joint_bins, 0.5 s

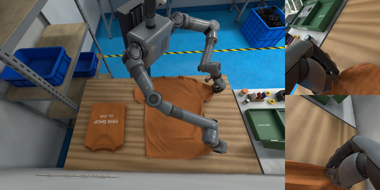R joints 61 33 -50 48 67 -51 -4, 772 -222 41, -5 -2 -100, 91 40 -5, 0, tips 18 44 121, 24 58 125, 6 55 124, -13 50 121. L joints 54 57 -71 115 36 -76 86, 575 124 70, -7 -1 -100, -98 -17 7, 0, tips 16 -45 120, 24 -56 124, 6 -55 124, -13 -50 121. Torso joints 593. Base. Camera 565 -568 957, -38 30 -87, 73 68 -8

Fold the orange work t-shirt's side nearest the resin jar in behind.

127 134 131 138 131 122 125 0 128 128 128 128 128 128 128 128 128 128 128 128 135 132 131 137 135 121 134 0 128 128 128 128 128 128 128 128 128 128 128 128 129 128 128 128
